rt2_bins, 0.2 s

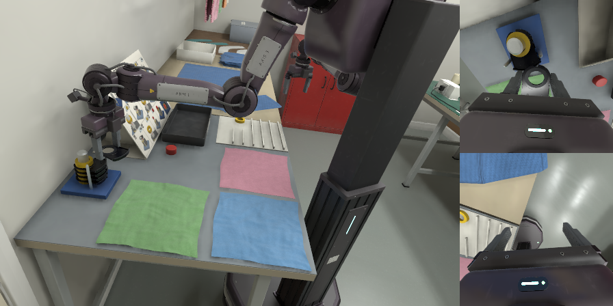R 494 -213 148, 0 0 -100, 0 -100 0, 110. L 211 657 123, 0 0 -100, 67 -75 0, 57. Base. Camera -538 678 606, 73 -41 -55, -42 -90 12

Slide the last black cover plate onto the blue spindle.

0 128 128 128 128 128 128 0 128 145 132 128 128 157 145 128 128 128
